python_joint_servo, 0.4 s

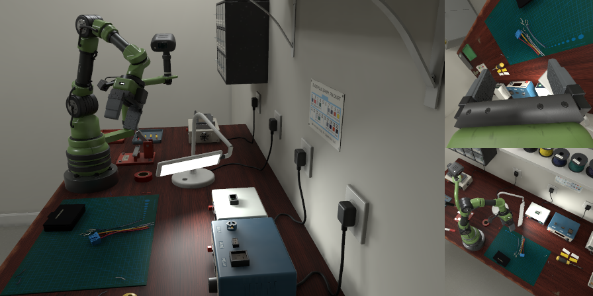R joints -7 14 109 -56 71 -16, 286 -56 282, 11 -51 -85, -36 78 -51, 94. Camera 1153 -667 543, -61 73 -32, 77 64 -2
arm.servo_j([-0.131, 0.237, 1.901, -0.984, 1.236, -0.277])
arm.gripper.move(0.094)

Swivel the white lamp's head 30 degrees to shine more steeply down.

arm.servo_j([-0.466, 0.682, 2.026, -1.752, 1.097, 0.541])
